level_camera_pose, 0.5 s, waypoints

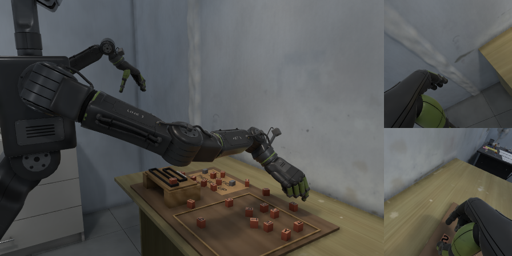R 320 402 877, 30 93 20, 65 -4 -76, 21, tips 15 21 124, 15 72 125, 6 43 74, -10 40 66, -21 39 59. L -282 108 1430, -1 100 0, -80 -1 -59, 96, tips 15 12 123, 21 -106 124, 4 -106 125, -13 -107 122, -28 -104 102. Base. Camera 462, 0 20 98, 100 1 0
R580600469530593520565496424021t500500500i500500500m500500500r500500500l500500500 L429527608499600500420499441096t500500500i500500500m500500500r500500500l500500500 B500500500

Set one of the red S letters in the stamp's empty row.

R578602469533593515551496414022m500499500r500500499l499500499
